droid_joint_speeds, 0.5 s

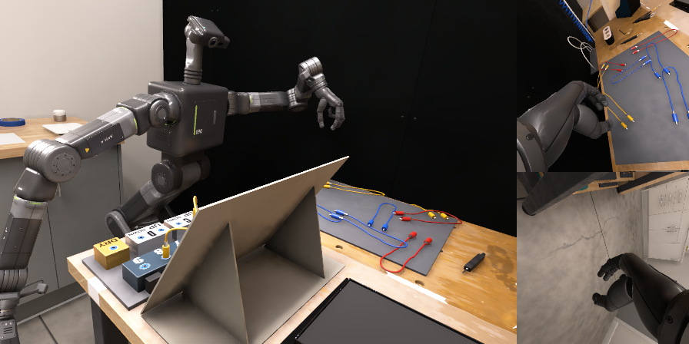R joints 0 75 -88 53 104 26 -21, 64 -766 566, -24 -53 -82, 97 -4 -26, 34, tips 15 22 124, 24 72 126, 6 71 125, -10 40 66, -22 39 59. L joints 100 47 -64 108 71 -97 56, 501 194 1112, 0 -3 -100, -100 0 0, 27, tips 15 -26 124, 23 -68 125, 6 -68 126, -10 -40 66, -21 -39 59. Torso joints 256. Base. Camera 815 -957 1292, -43 85 -32, 87 48 8

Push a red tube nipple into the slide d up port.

[0.03, -0.28, -0.05, 0.76, -0.18, 0.28, -0.31, 0.64, 0.000, 0.000, 0.000, 0.000, 0.000, 0.000, 0.000, 0.000, 0.000, 0.000, 0.000, 0.000, 0.000, 0.000, 0.000, 0.00, 0.00, 0.00, 0.00, 0.00, 0.00, 0.00, 0.71, 0.000, 0.000, 0.000, 0.000, 0.000, 0.000, 0.000, 0.000, 0.000, 0.000, 0.000, 0.000, 0.000, 0.000, 0.000, 0.001, 0.000, 0.000, 0.000]
